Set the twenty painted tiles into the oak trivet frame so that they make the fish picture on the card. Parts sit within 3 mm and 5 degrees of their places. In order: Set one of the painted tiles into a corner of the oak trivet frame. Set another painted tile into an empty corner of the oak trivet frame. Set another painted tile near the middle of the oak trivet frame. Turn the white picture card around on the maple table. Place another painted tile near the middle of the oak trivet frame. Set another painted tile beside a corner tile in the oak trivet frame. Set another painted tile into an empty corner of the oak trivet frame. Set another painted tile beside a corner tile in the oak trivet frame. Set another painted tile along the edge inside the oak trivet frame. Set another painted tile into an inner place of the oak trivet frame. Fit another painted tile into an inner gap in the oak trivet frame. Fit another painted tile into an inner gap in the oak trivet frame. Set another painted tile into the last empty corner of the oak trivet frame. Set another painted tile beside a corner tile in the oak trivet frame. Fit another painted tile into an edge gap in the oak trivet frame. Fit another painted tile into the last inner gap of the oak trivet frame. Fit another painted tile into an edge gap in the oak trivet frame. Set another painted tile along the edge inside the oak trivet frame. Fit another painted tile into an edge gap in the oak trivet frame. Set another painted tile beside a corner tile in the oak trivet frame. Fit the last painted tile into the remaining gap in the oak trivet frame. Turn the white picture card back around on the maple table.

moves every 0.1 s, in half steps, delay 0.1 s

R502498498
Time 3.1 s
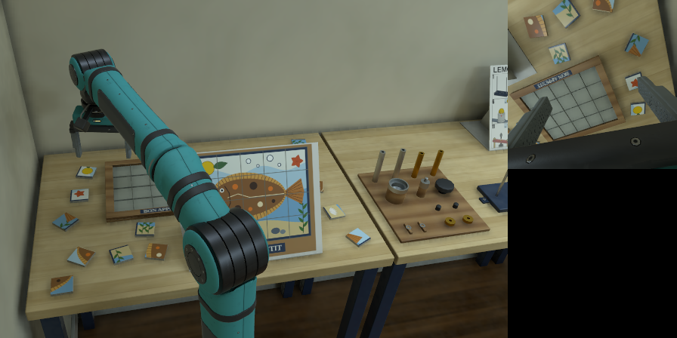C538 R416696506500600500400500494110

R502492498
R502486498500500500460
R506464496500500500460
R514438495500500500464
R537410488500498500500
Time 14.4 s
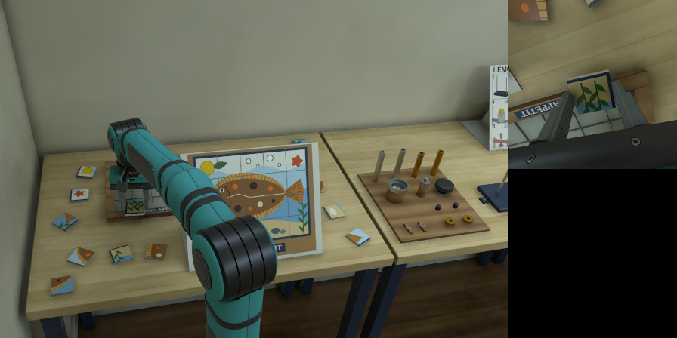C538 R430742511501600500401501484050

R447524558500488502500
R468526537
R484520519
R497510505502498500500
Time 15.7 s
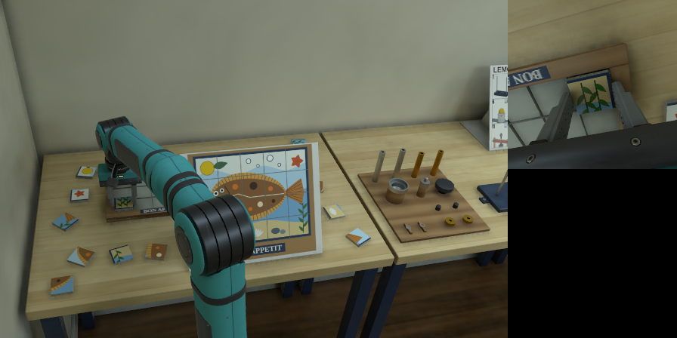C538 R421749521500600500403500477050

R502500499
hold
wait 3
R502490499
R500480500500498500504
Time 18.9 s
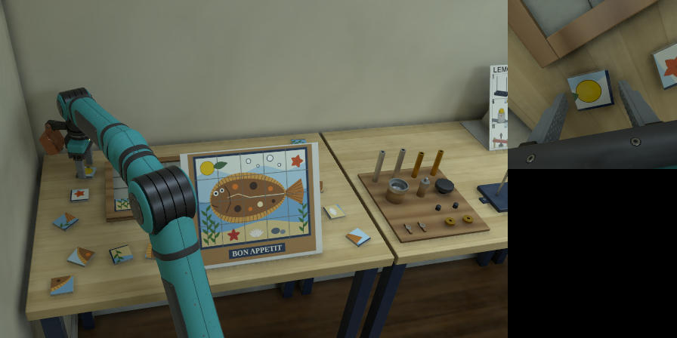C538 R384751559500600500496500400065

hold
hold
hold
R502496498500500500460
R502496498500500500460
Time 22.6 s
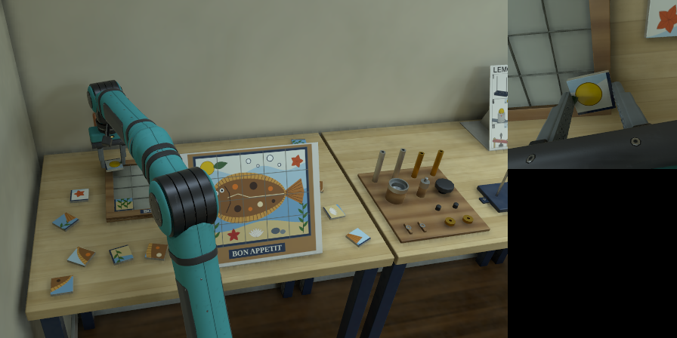C538 R407744558500600500406500466050

R513510504
hold
hold
hold
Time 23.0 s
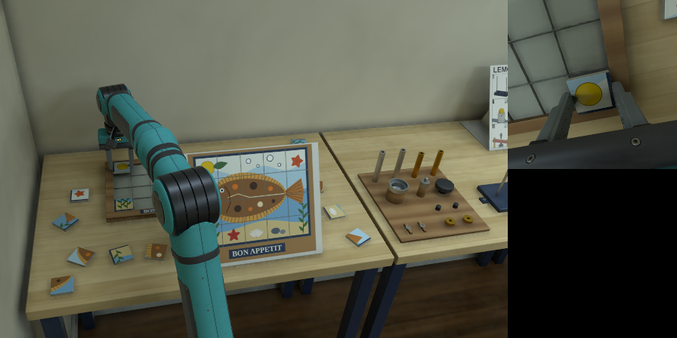C538 R411747560500600499403500476050

R500502500
R500506500502502500500
R500510500
R500508498
R502504499500500500500
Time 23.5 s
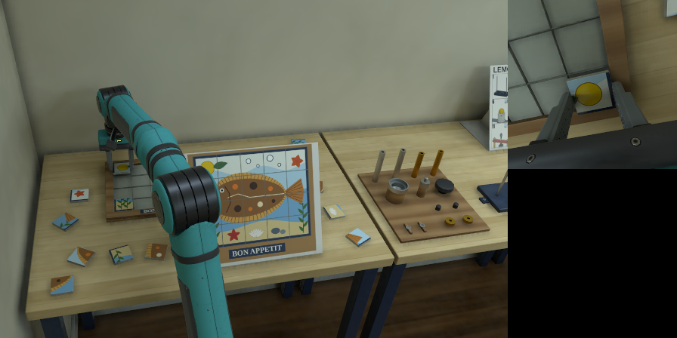C538 R411748561500600500403500477050

R502502499500500500511
hold
hold
hold
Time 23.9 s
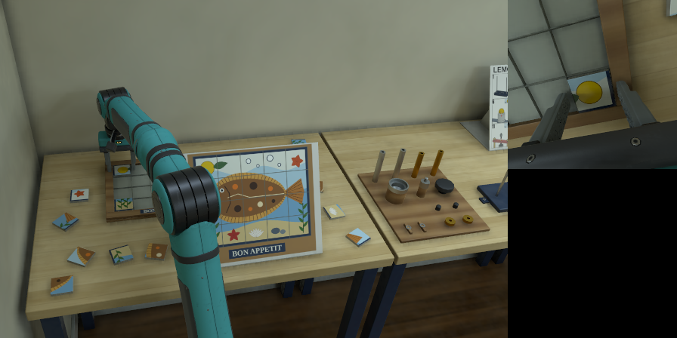C538 R411749560500600500403500477061

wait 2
R500490498
R503480497500500500516
R504464491
R511454480498502500500
R524458452496506501500
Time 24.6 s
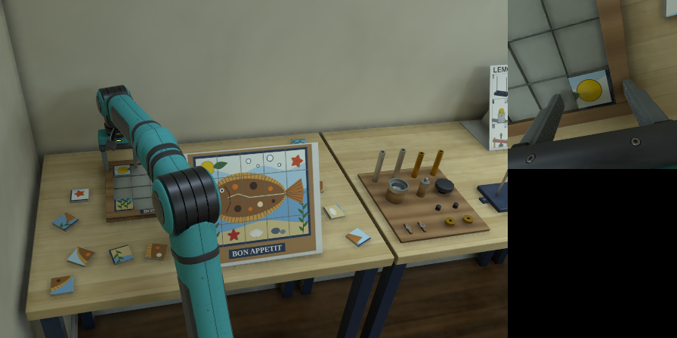C538 R411747560500600500403500477077

R537470420494510501500
R551484389492512500500
R561492370492514500500
R566496362490514500500
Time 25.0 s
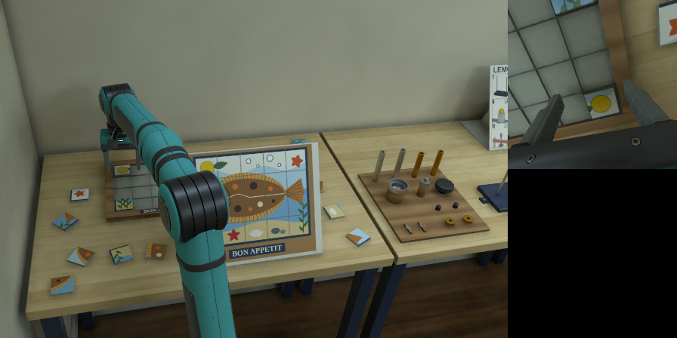C538 R416742549500600497402499482077

R568496357490516500500
R567496356490516499500
R567498357490514499500
R567496357490514499500
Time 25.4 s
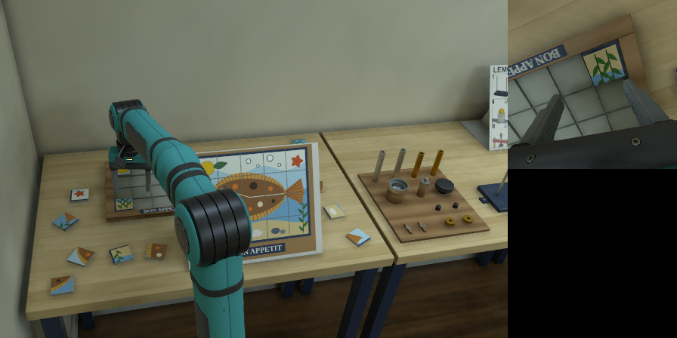C538 R427741525499600492400498491077

R568498356490514499500
R567498357490516498500
R566502360490514498500
R556512378490514498500
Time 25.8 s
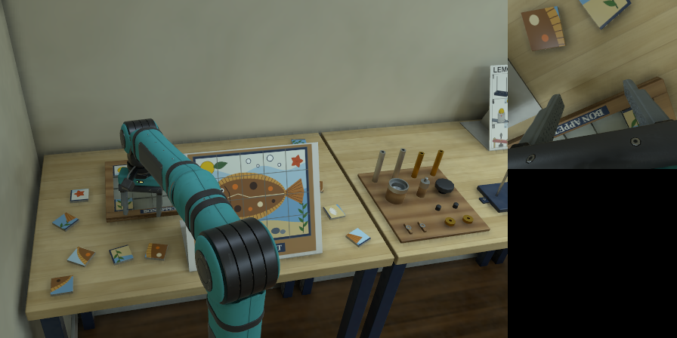C538 R439741500498599487400498500077

R546522401492510498500
R530526437494508498500
R516520465
R507512485
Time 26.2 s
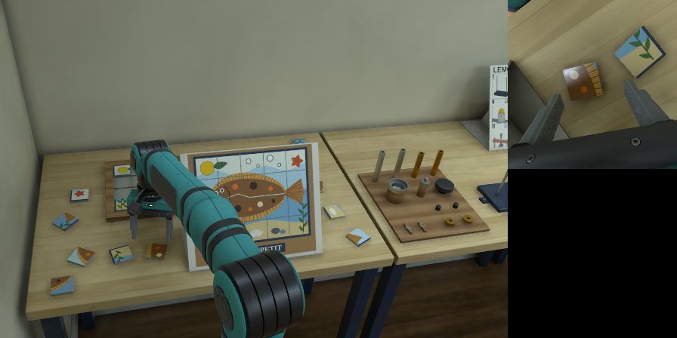C538 R447745482498598482400499507077

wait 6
R500498498
hold
hold
R500510500500498500500
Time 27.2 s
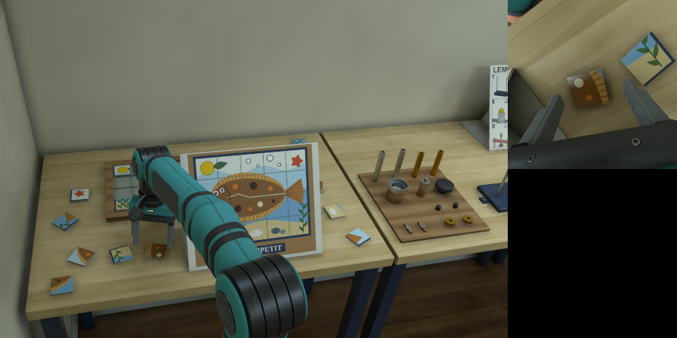C538 R448747480498598481400500507077

R500522500500496500500
R500528500
R500526500
R500520498
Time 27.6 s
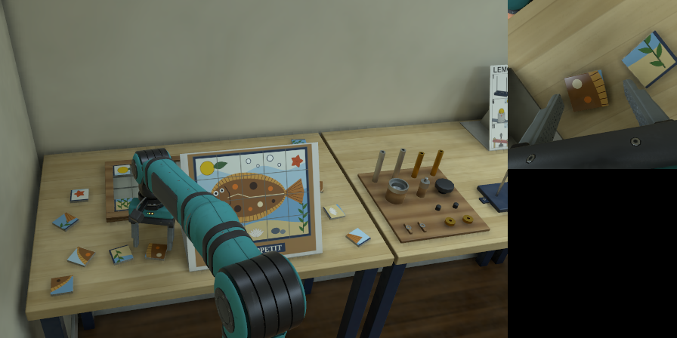C538 R448750481499598481400500506077

R500514498
hold
hold
hold
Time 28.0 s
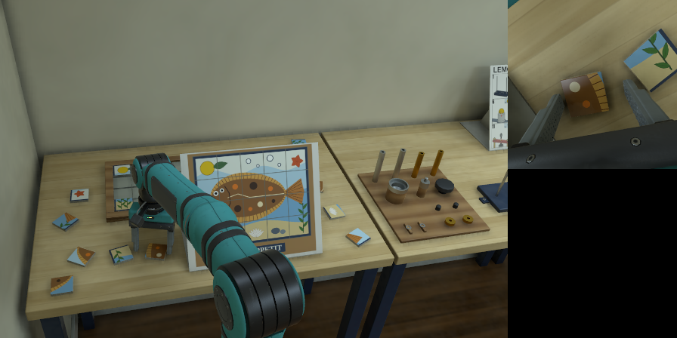C538 R448753481499598481400500506077

R502498500500500500460
R502498500500500500460
R502498498500500500460
R500498498500500500460
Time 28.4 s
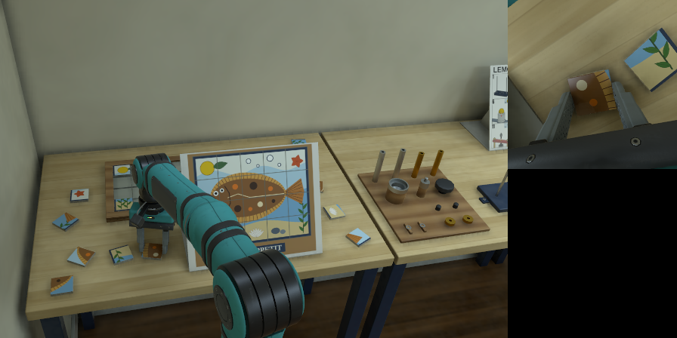C538 R448753481499598481400500506050

R500498498500500500490
R500498498500500500490
R502498498500500500490
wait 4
R500490500
R500480500
R500458504500494500500
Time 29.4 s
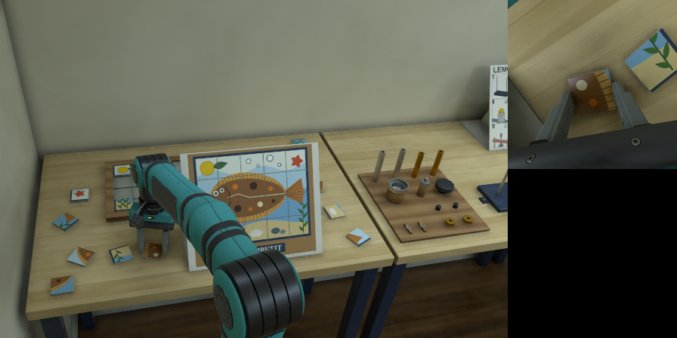C538 R448753481499598481400500506050

R501442512502486502500
R500442532504466504500
R497454556506446504500
R494474580508426504500
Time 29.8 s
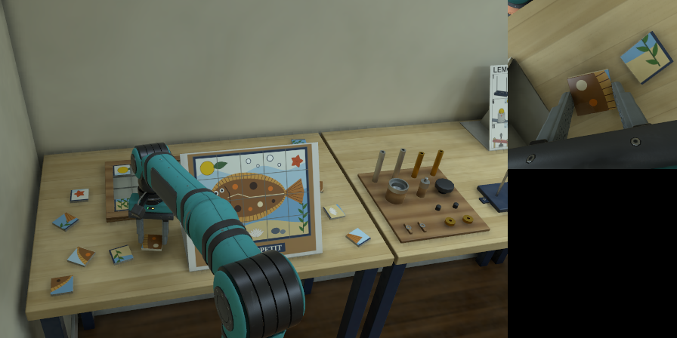C538 R448745483500598482400499498050

R493488594508416503500
R493494601508410502500
R493496602508408501500
R494498604507408499500
